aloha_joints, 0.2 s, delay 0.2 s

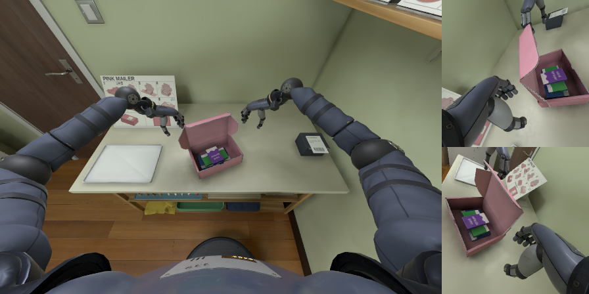R joints 66 34 -62 71 88 -65 -28, 638 -146 974, -7 5 -100, 54 84 1, 57, tips 15 11 124, 21 82 125, 5 83 125, -12 83 122, -27 85 110. L joints 63 48 -63 86 86 -61 -13, 599 206 973, -9 -8 -99, -71 71 1, 55, tips 15 -11 125, 21 -82 125, 4 -82 125, -12 -82 122, -28 -85 109. Torso joints 745. Base. Head 0 52. Camera 124 -2 1449, 62 0 -79, 0 -100 0
[1.094, 0.834, -1.092, 1.494, 1.502, -1.057, -0.229, 0.58, 0.015, -0.011, 0.125, 0.021, -0.082, 0.125, 0.004, -0.082, 0.125, -0.012, -0.082, 0.122, -0.028, -0.085, 0.109, 1.156, 0.587, -1.079, 1.232, 1.538, -1.138, -0.493, 0.59, 0.015, 0.011, 0.124, 0.021, 0.082, 0.125, 0.005, 0.083, 0.125, -0.012, 0.083, 0.122, -0.027, 0.085, 0.110, 0.745, 0.000, 0.000, 0.000, -0.001, 0.907]

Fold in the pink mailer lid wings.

[1.076, 0.889, -1.106, 1.617, 1.385, -1.020, 0.014, 0.58, 0.015, -0.011, 0.125, 0.021, -0.082, 0.125, 0.004, -0.082, 0.125, -0.012, -0.083, 0.121, -0.028, -0.084, 0.109, 1.270, 0.274, -1.071, 0.742, 1.572, -1.198, -0.967, 0.59, 0.015, 0.012, 0.124, 0.022, 0.082, 0.125, 0.004, 0.083, 0.125, -0.012, 0.083, 0.121, -0.027, 0.085, 0.110, 0.745, 0.000, 0.000, 0.000, -0.003, 0.907]
